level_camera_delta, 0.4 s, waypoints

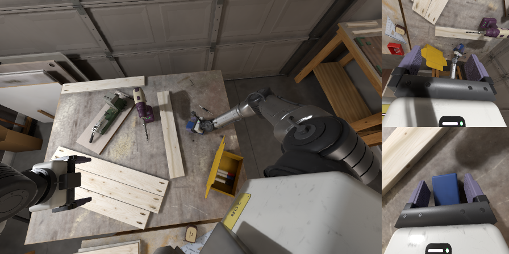R 4 922 375, -69 67 28, 38 0 92, 74. L -296 428 12, 9 99 13, -18 -11 98, 94. Base. Head -52 69. Camera 1818, 0 93 36, 100 0 0

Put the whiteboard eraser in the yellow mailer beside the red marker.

R500503500500500500476 L500500500
